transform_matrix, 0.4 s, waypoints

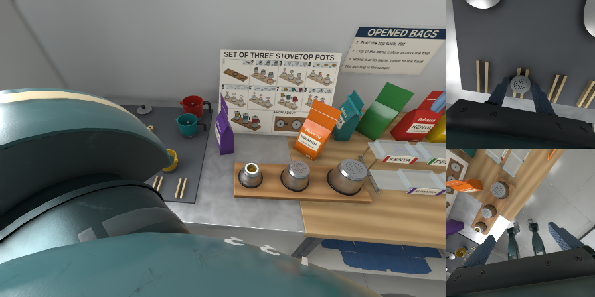R 478 -54 376, 0 0 -100, 0 -100 0, 110. L 27 608 29, 1 1 -100, 61 -79 0, 48. Base. Head 45 47. Camera 86 56 537, 48 48 -73, 71 -71 0
right matrix: 1.000 0.000 0.000 0.478 0.000 -1.000 0.000 -0.054 0.000 0.000 -1.000 0.376; gripper: 0.110
left matrix: 0.794 0.608 0.014 0.027 0.608 -0.794 0.014 0.608 0.020 -0.002 -1.000 0.029; gripper: 0.048
base: 0.000 0.000 0.000
head: 0.786 0.819

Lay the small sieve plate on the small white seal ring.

left matrix: 0.794 0.607 0.014 0.027 0.607 -0.794 0.014 0.608 0.020 -0.002 -1.000 0.029; gripper: 0.041
